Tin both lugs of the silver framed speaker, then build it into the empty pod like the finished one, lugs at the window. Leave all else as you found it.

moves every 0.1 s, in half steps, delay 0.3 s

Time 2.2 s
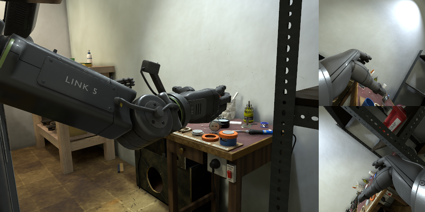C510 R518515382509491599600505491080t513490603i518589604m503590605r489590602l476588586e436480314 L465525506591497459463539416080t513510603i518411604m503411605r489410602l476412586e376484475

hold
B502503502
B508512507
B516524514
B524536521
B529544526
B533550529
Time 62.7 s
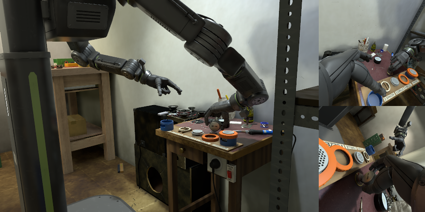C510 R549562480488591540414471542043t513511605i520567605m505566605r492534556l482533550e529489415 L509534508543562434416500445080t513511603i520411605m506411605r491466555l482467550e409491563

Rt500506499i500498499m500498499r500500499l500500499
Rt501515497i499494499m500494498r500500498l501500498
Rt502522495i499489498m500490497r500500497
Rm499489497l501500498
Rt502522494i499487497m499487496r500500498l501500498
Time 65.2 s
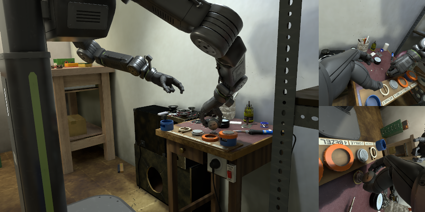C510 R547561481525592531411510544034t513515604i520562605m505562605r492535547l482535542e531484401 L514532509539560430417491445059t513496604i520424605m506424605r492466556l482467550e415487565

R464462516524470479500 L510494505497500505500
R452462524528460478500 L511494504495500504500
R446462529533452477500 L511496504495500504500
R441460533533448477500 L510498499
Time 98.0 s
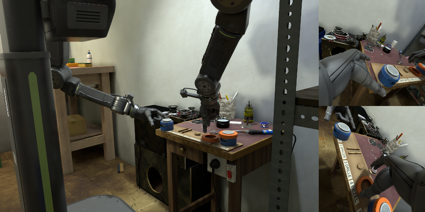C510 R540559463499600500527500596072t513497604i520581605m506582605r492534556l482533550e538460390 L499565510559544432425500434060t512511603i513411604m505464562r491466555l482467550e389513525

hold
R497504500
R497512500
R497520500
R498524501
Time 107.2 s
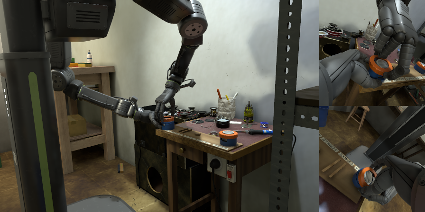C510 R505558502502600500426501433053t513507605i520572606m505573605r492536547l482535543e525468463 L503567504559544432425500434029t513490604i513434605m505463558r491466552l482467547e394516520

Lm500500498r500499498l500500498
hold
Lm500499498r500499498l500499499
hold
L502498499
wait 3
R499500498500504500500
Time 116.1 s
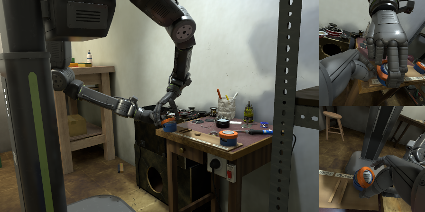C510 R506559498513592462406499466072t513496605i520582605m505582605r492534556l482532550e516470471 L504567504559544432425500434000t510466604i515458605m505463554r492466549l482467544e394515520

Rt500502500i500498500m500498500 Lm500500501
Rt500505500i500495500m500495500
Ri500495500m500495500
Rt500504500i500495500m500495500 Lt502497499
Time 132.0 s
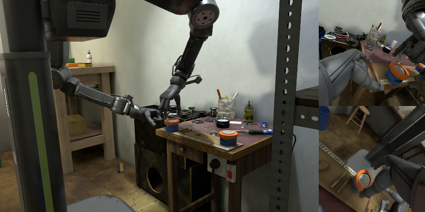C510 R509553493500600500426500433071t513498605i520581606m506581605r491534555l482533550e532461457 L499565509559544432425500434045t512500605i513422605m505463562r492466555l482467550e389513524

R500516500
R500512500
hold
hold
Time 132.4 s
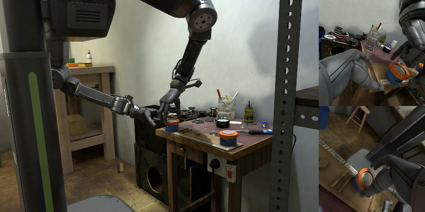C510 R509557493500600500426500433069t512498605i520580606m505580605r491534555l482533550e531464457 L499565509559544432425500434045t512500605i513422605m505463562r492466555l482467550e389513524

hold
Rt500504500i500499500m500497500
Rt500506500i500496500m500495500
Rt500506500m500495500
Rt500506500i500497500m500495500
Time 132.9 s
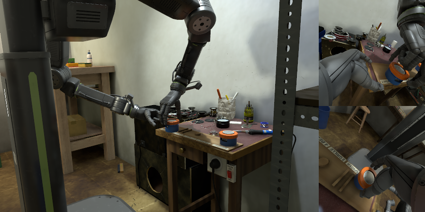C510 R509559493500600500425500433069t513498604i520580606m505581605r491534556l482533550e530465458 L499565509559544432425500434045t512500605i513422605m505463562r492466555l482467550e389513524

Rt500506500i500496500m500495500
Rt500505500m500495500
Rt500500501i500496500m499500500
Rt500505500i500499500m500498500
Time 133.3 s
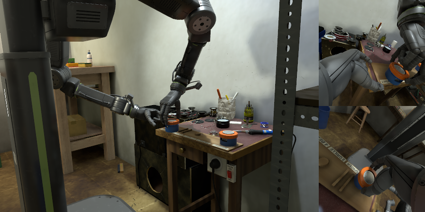C510 R509559493500600500425500433057t513505604i520576606m505574605r491534556l482533550e530465458 L499565509559544432425500434045t512500605i513422605m505463562r492466555l482467550e389513524

Rt500512499i500497500m500495499r500500498l500500498
Rt501518498i499495500m500492499
Ri499493500r500500497l501500498
Ri499492500m500491499l501500498
Rr500500498
Rr500500498l500500498
hold
Rr500500498l500500498
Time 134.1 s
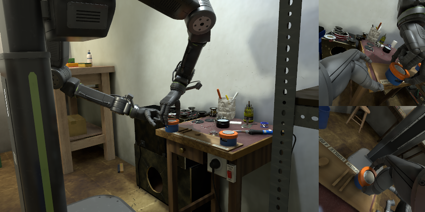C510 R509559493500600500425500433053t513508604i520574605m505573605r491534552l482533547e530465458 L499565509559544432425500434045t512500605i513422605m505463562r492466555l482467550e389513524

hold
R497498503r500501498l500501498
R495498507 L502500496
R491498514 L503500495
R490498516t500516499r500501498l500501499 L506502492
R489498518 L506502489
R490498519 L508504488
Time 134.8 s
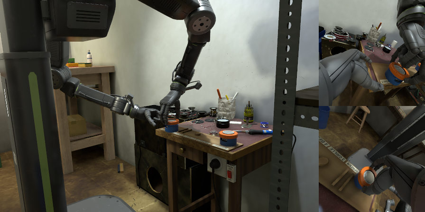C510 R509559494500600500425500433053t513508604i520574605m505573605r492534549l482534544e530465458 L499565509559544432425500434045t512500605i513422605m505463562r492466555l482467550e389513524

R487498519 L509504486
R489498521 L509504486
R487498519 L509502486
R487498519 L509502486
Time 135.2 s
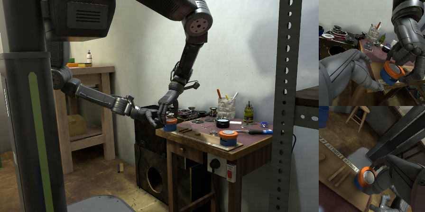C510 R507559497500600500426500433053t512508605i520574605m505573605r492535547l482535543e528466460 L500566508559544432425500434045t512500605i513422605m505463562r492466555l482467550e390514523

R490498516 L509504486
R493498514 L509504486
L508504488
R497498503 L506502489
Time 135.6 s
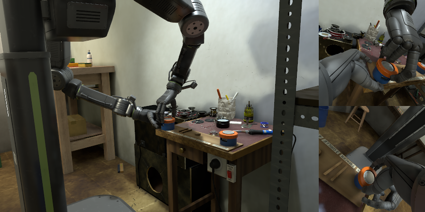C510 R506559500500600500425500433053t512508605i520574605m505573605r492535547l482535543e525467463 L502566506559544432425500434045t512500605i513422605m505463562r492466555l482467550e392515521

hold
hold
hold
Lt501496500i500505500
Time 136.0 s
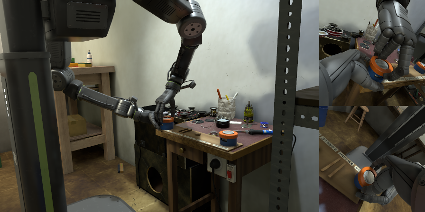C510 R505559502500600500425500433053t512508605i520574605m505573605r492535547l482535543e524468464 L503567504559544432425500434045t512500605i513422605m505463562r492466555l482467550e394516519

hold
Lt500497500i500504500
Lt500497500i500504500
Lt500497500i500504500
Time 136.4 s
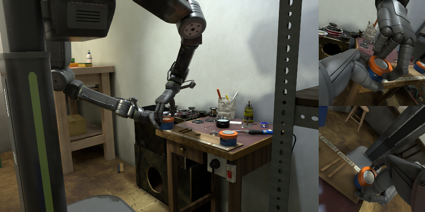C510 R505559502500600500425500433053t512508605i520574605m505573605r492535547l482535543e524468464 L504567503559544432425500434044t512499605i513423605m505463562r492466555l482467550e394516519

Lt500497500i500504500
Lt500497500i500504500
Lt500497500i500505500
Lt500499500i500502500
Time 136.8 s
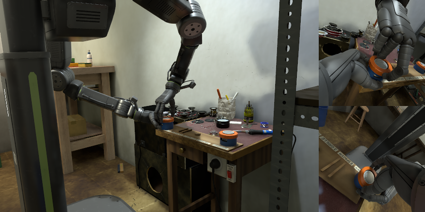C510 R505559502500600500425500433053t512508605i520574605m505573605r492535547l482535543e524468464 L504567503559544432425500434035t513494605i513430605m505463562r492466555l482467550e394516519

Lt500493500i500508500m500500499r500500499l500500499
Lt501487499i501513498m500500497r500500497l500500498
Lt501485499i502515498
Lt501484498i502516497m500500497l501500498
Lm500500497r500500498l501500498
Li501516498r500500498
Lm500500497r500500498l500500498
hold
Lm500500498r500500498l500500498
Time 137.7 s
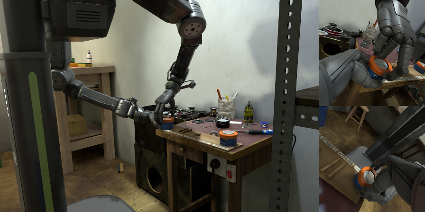C510 R505559502500600500425500433053t512508605i520574605m505573605r492535547l482535543e524468464 L504567503559544432425500434032t513492604i513432605m505463558r492466552l483467547e394516519

R499500498500502500500t501522497i499489500m500488499r500501500 Lt501479497i502522496m500500498
R499500498500506500500t501523496i499488500m500487498 Lt501477496i502523495r500499498l500499499
R499500498500514500500 Li503523495m500499498l500499499
R499500498500522500500t501523496
R499500498502548499500
R499500498502584499500e542508436 Lr499499499l500499499
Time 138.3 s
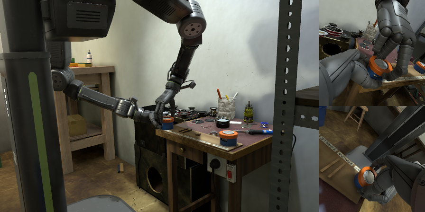C510 R505559502500600500424500435053t513508605i520574606m505573605r492536547l482535543e524468464 L504567503559544432425500434031t512492604i512432605m505463554r492466548l482466544e394516519

R502500499502616499500
R502500499501632502500
R502500499501638502500
R499500498501638502500
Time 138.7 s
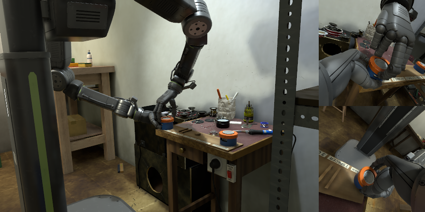C510 R504559502501600500407501464053t513508604i520574606m505573605r492536547l482535543e528468459 L503567504559544432425500434032t512492604i513432605m505462553r492465548l482465543e394516519

R499500498501630502500
R497500500501612502500
R496500501501596502500
R494498502504586502500e495434555
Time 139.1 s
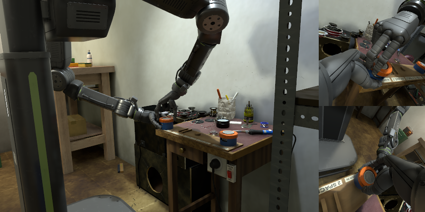C510 R505559502501600499409501542053t513508604i520574606m505573605r492536547l482535543e537467443 L503567504559544432425500434032t512492604i513432605m505462553r491465547l482465543e394516520

R498498501503582500500e491460545 Lt503477497r500499500
R503500497500582497500t502526496i499492499m500491498e496486517
R505502496497582497500e499514496
R500502497499596498500e502544472
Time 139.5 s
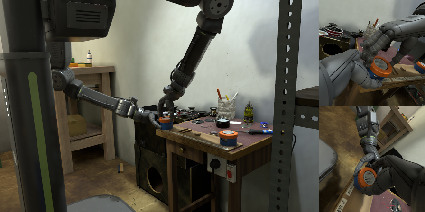C510 R504559503498600501448499585053t511505604i520571606m505571605r492536547l482535543e539456445 L503567504559544432425500434032t512492604i513432605m505462553r491465547l482465543e394516520

R497500500500614500500e497590442
R497500500499628498500e484628424
R500502497499634498500
R502502493499624498500
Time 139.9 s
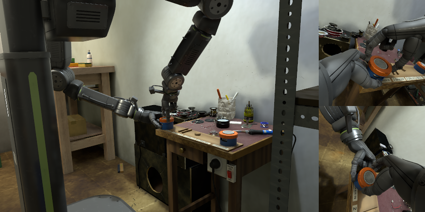C510 R505559503499600501499499600053t511506604i520572605m505571605r492536547l482535543e539456446 L504567504559544432425500434032t513491604i513432605m505462553r491464547l482465543e394516520

R499502496499610498500t504526497e456572520
R493502501500596500500e467490598
R496500501499570498500e476446622
R500500503500538497500
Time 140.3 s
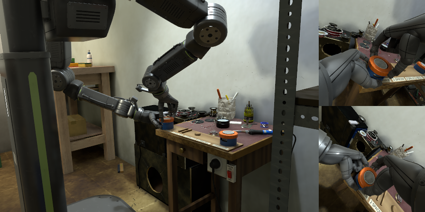C510 R505559502499600500568500573053t511506604i520572605m505572605r492536547l482535543e535476436 L504567504559544432425500434031t513491605i513432605m505462553r491464547l482465543e394516520

R503500500t505524496i499489500m500487498
hold
R500500500500500500500
hold
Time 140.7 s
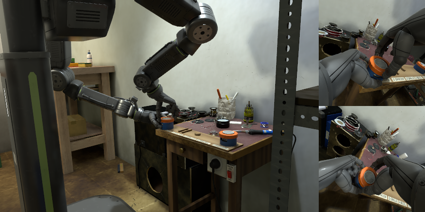C510 R504559502500600500590500543053t511508604i519573605m505573605r492536547l482535543e531473451 L504567504559544432425500434031t513491605i513432605m505462553r491464547l482465543e394515519

Rt503522497i499490500m501490499
R497500503500498500500t501510499i500496500m500495499
R497500503500496500500t499500500i500501500m500501500
R497500503500490500500t500499500
R498500501500482500500t500499500i500502500m500502500
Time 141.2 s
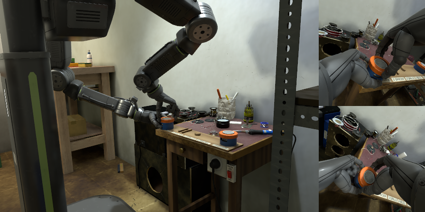C510 R505559502500600500591500542053t513507604i519573605m505572605r492536547l482535543e530472452 L504567504559544432425500434031t513491605i513432605m505462553r491464547l482465543e394515519

R500500500500450500500t501499500i500502500m500502500e520486477
R500500500500412500500t501497500i500504500m500504500e533486444
R499500498500380500500t501490500i500509500m500509500r500500501l500500501e544482416
R499498498500364500500t500488499r500498505l501498504
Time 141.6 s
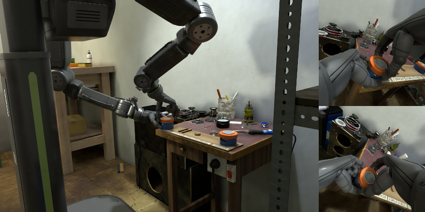C510 R505559502500600500589500546057t512504604i519575605m505574605r492536547l482535543e531472452 L504567503559544432425500434031t513491605i513432605m505462553r491464547l482465543e394515519

R499496498501360502500t500493500m501505500r500499504l500499503
R499496498501358502500t500499500i501500500l501498503e524428497
R497498497501360502500r500500502l501499502
R496500495498358501500t500502500i503495501l501499502
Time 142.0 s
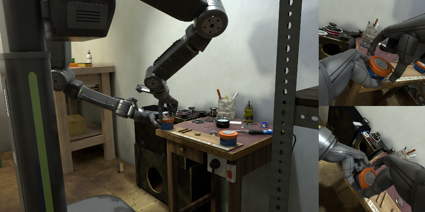C510 R504559502500600499547501588075t513495604i519584605m505582605r492535549l482534544e537468442 L504567503559544432425500434032t513491605i513432605m505462553r491464547l482465543e394516519

R491502492497356503500i506493502r500500502
R485502489497354503500i511491503m502499500r500500502l500500501
R477504486495352504500i513489504m503498501l500500501e474516552
R477510486496350501500i513489504e467546547
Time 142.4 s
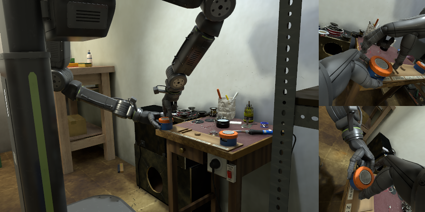C510 R507558504502600502459499591080t513494604i508590602m501585605r492535553l483532548e540455444 L502568503560543433426500433032t514492605i513433605m505462553r491464547l482465543e392516516

R497502500497356497500i503500500m502500500r500499501l500500501e462560544
R500500497497358497500t500502500i499502499m502499500e453570544
R499500496497368497500t500506500i498499499m503496500e449568545
R500500497497384497500t500506500i499496500m501495500
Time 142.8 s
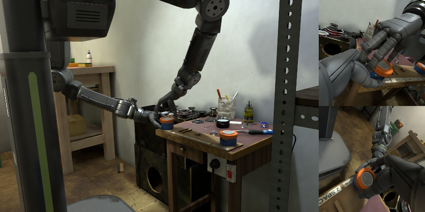C510 R504559502499600502408498539074t513495604i521579606m503583605r492535554l482532549e537458450 L504567503560543433426500433032t514492605i513433605m505462553r491464547l482465543e394516517

R500500500499408498500t500506500i499495500m500495500
R498498501499432498500t500506500i500495500m500495500
R497500503502456499500t500506500i500496500m500495500
R497500500502474499500t500506500i500496500m500495500
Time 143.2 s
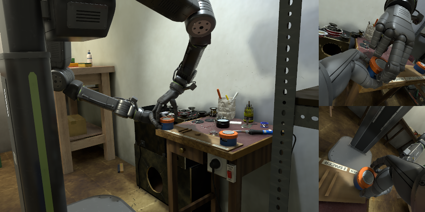C510 R505559502499600500408499461066t513500604i520579605m505578605r492534555l482532550e529468457 L504567503559544432425500434032t513492605i513433605m505462553r491464547l482465543e394516519

R499500498500486500500t500505500i499500500m500495500
R499500498500492500500t500506500i500497500m500498499
Rt500514499i500493500m500494499r500500498l500501499
R499498498500504500500t501521498i500489500m500490499l501500498 Lt503477496i502523495
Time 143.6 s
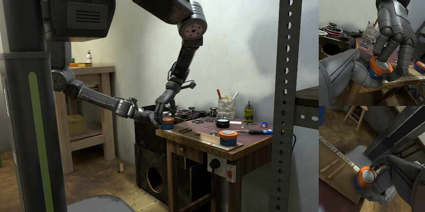C510 R505559502500600500425500434056t513506604i520575605m505574605r492534555l482532550e525469463 L504567503559544432425500434032t513492605i513433605m505462553r491464547l482465543e394516519

R499498498500514500500t501522498i499489500m500489499r500500497l501500498
R499498498500526500500t501523497i499487499m500488498l501500498
R499500498500556500500r500500498l500500498
R499500498502592499500t502523497r500500498l500500498
